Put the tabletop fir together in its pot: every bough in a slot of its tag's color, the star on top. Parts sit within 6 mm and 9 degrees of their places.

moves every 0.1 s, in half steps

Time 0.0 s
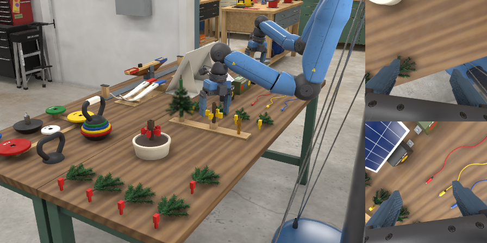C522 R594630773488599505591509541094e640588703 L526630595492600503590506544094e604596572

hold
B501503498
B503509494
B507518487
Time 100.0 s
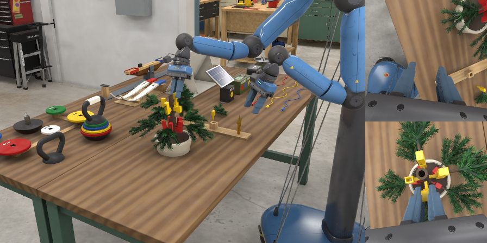C522 R488627633482591462414504550013e574584681 L563631607463593506450475583040e654613592

R502510500
R502510500
R502510500
R502510500
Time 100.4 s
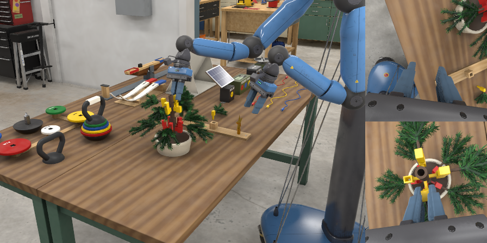C522 R489629633482591462414504550013e575585681 L563631607463593506450475583040e654613592

R502510500
R500508500
hold
hold
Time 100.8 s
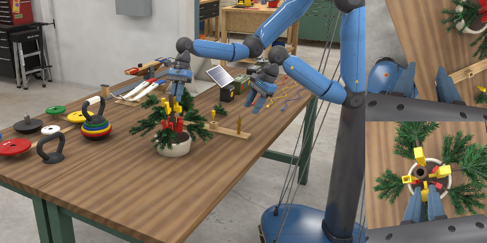C522 R489630633482591462413504550013e575585681 L563631607463593506450475583040e654613592

hold
R500500500500500500512
hold
hold
hold
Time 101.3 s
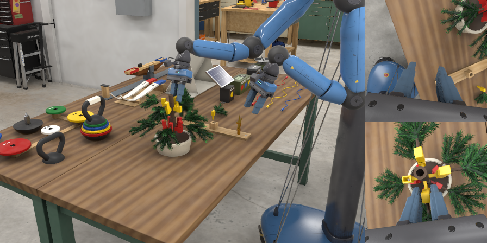C522 R489630633482591462413504550020e575585681 L563631607463593506450475583040e654613592

R500496500
R502476500
R501450502501498502515
R505438512508480517500
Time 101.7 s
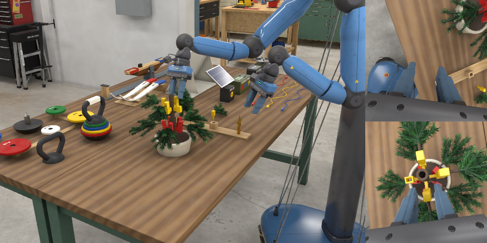C522 R489625634482591462413503550039e574585681 L563631607463593506450475583040e654613592

R513440522517460531500
R525450541524448537500
R537460559530442537500
R544476571533440533500
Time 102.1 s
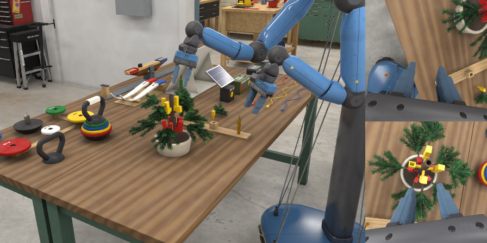C522 R493614641472590468405477519040e581592684 L563631607463593506450475583040e654613592

R548492578533438531500
R549508581534438527500
R550520581535438523500
R546532578536436522500
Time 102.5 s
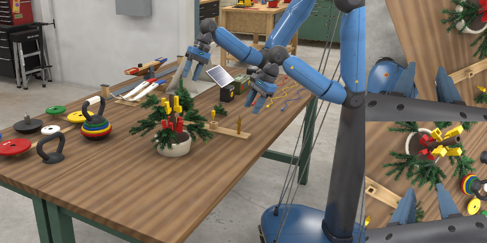C522 R503613658464590476416457467040e593602691 L563631607463593506450475583040e654613592

R545542575534434519500
R543552573533434517500
R540558570533434515500
R537564565531432514500
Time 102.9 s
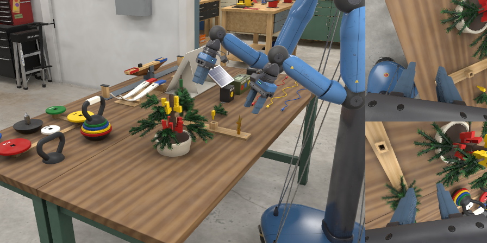C522 R514625676462590480457464417040e607609698 L563631607463593506450475583040e654613592

R536570563530430514500
R536572563526430513500
R536572563524430512500
R536572563524428512500
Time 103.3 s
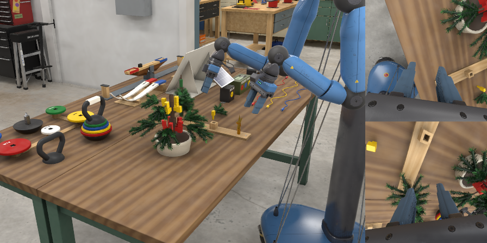C522 R521639688463590478504478402040e620613702 L563631607463593506450475583040e654613592

R536572561521428514500
R536570561515428512500
R535568558512426511500
R531562549508432510500
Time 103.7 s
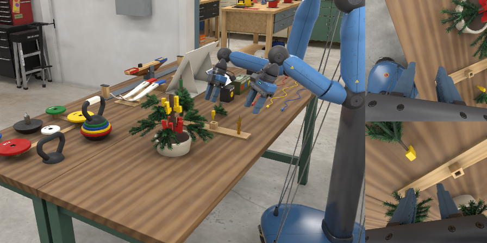C522 R530657704469590469563495422040e626614705 L563631607463593506450475583040e654613592

R525552537506442510500
R516536525502456507500
R509522515501472504500
R505510505500486502500
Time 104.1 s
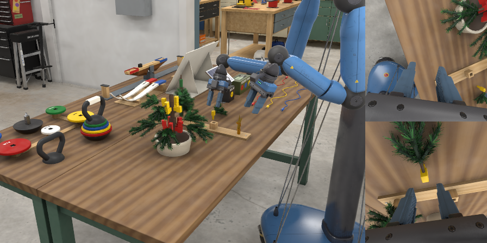C522 R534666710476589461585500448040e624613707 L563631607463593506450475583040e654613592

hold
hold
hold
hold
R500522500500502500500
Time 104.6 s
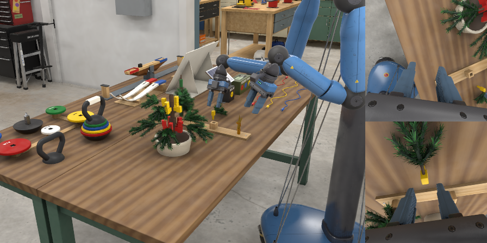C522 R534666710477589461586500449040e624613707 L563631607463593506450475583040e654613592

R500542500500504498485
R502546500500504498500
R500540500500502500460
R500522500
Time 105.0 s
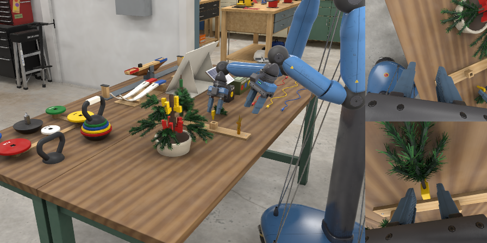C522 R534675710477589461585500447040e623613707 L563631607463593506450475583040e654613592

hold
hold
R502500500
hold
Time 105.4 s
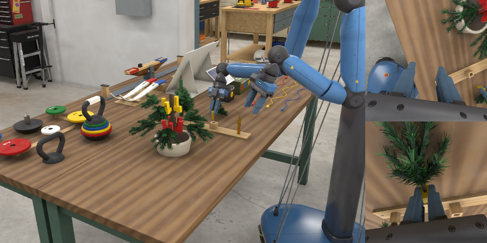C522 R534676710476589461585500447013e623613707 L563631607463593506450475583040e654613592

hold
R500498500
R500490500502502500500
R499466498502508500500
R496442491504516501500
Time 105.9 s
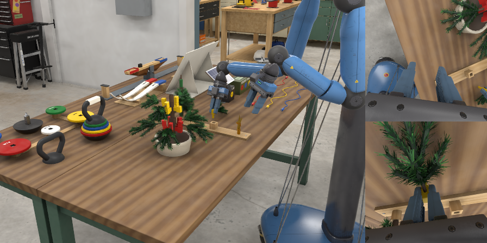C522 R534673710475589463583501445013e625613707 L563631607463593506450475583040e654613592

R489428462506530500500
R481424431506542500500
R479426412502544499500
R481430404498540500500
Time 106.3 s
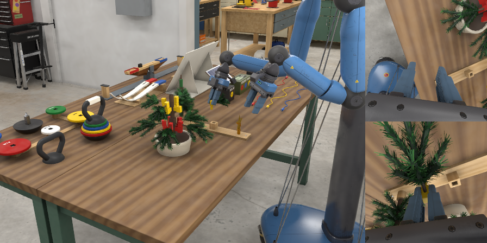C522 R531657697466591475565503424013e629614703 L563631607463593506450475583040e654613592

R487434400498536500500
R489434398496534501500
R489432398494534500500
R490432401494534499500
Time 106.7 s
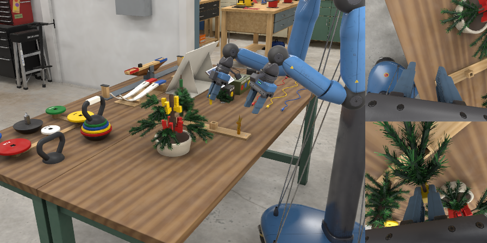C522 R528642674460590483542502409013e626614699 L563631607463593506450475583040e654613592

R488432400494534499500
R484432401494536500500
R473436402496538501500
R463440404496540499500
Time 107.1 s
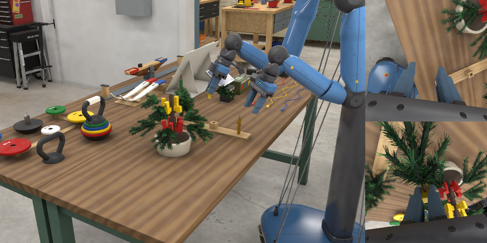C522 R524627652457590492515498401013e613610689 L563631607463593506450475583040e654613592

R447448408496544499500
R434460413496546501500
R420476424498546501500
R414488435500544500500
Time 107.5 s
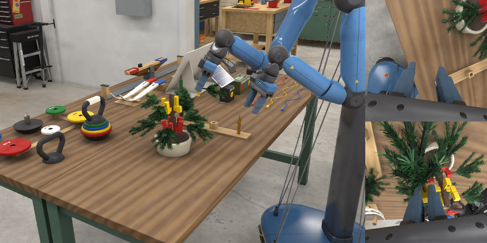C522 R512618635456590504485496401013e595598672 L563631607463593506450475583040e654613592

R422496451500540498500
R434502467501534496500
R444508475503530497500
R464514487502520499500
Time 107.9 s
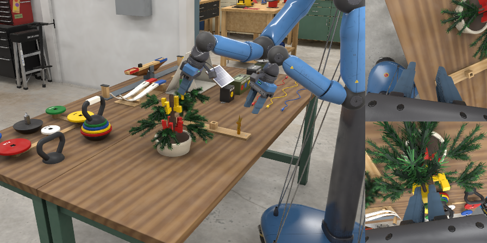C522 R494618624462591519454500411013e580579659 L563631607463593506450475583040e654613592

R485518496500510498500
R496514501
hold
hold
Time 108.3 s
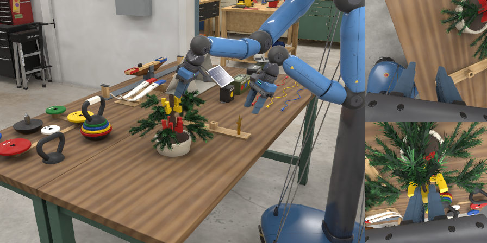C522 R492621623464591521450500414013e578575657 L563631607463593506450475583040e654613592

hold
hold
hold
R498504501
R497508503
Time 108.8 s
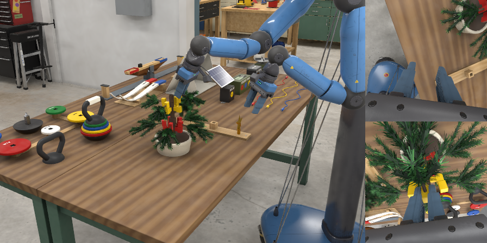C522 R492621623464591521450500414013e578575658 L563631607463593506450475583040e654613592

R498510501
R500512500
R500510500
R502510500
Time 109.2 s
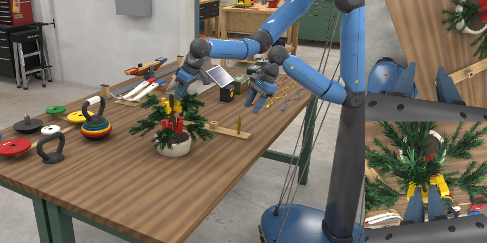C522 R492623623464591521450500414013e577575658 L563631607463593506450475583040e654613592

R502510500
R502510500
R500510500
R500510500
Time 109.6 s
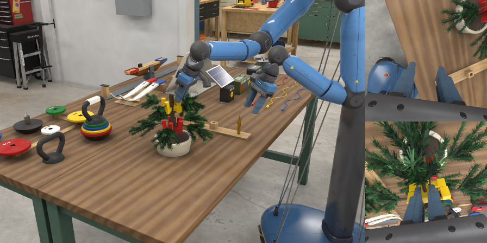C522 R492626623464591521450500414013e578575658 L563631607463593506450475583040e654613592

R500508498
R502510499
R502510500
R502510500
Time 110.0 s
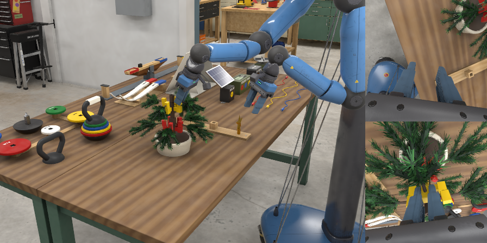C522 R492629623464591521450500414013e578575658 L563631607463593506450475583040e654613592

R500510500
R500510500
R500506500
hold
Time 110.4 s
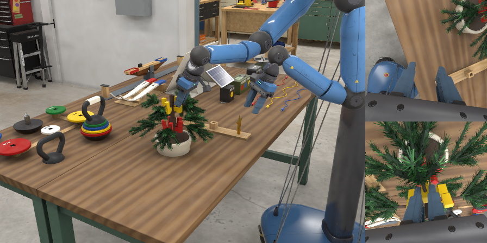C522 R492630623464591521450500414013e578575658 L563631607463593506450475583040e654613592

hold
R500500500502498500512
hold
R500500500500500500500
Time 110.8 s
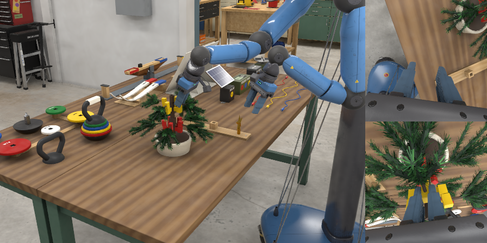C522 R492631623464591522450501413013e578575658 L563631607463593506450475583040e654613592

hold
hold
hold
R500498500
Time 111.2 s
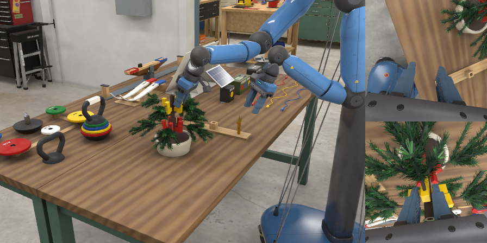C522 R492631623464591522450501413025e578575658 L563631607463593506450475583040e654613592

R502480500
R502456500500500500515
R500442515497490503500
R502436532494478507500
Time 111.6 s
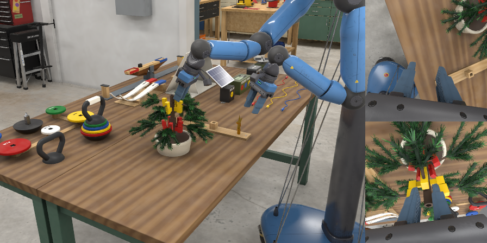C522 R492622624462590519453499412025e579578659 L563631607463593506450475583040e654613592

R506446555496472507500
R509460585497470505500
R510476606497470503500
R512490613499470504500
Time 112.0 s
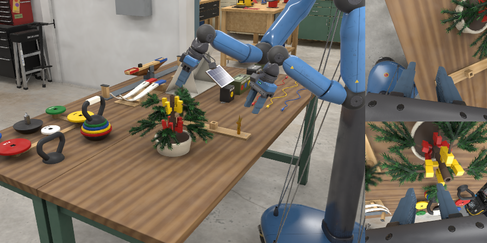C522 R494613638455589508471494404040e585591673 L563631607463593506450475583040e654613592

R514502613501472502500
R514506613502474500500
R512506613504476501500
R514508613506476501500
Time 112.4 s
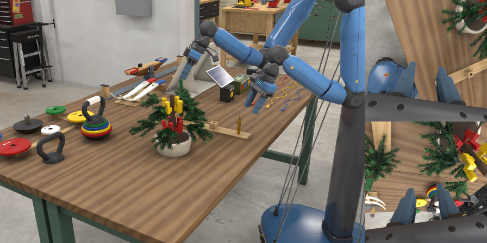C522 R497613666453588498495495400040e591600688 L563631607463593506450475583040e654613592

R515510611506476501500
R513512611507476504500
R507516603507476506500
R500524587504476507500
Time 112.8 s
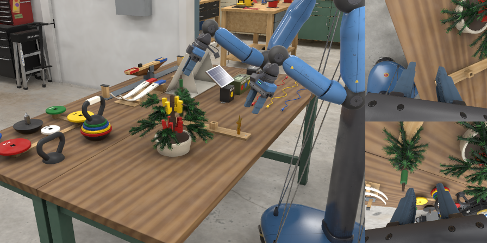C522 R499616688452587494512499401040e597605699 L563631607463593506450475583040e654613592

R495530561500480506500
R492528533499486506500
R492518515499492504500
R497508503
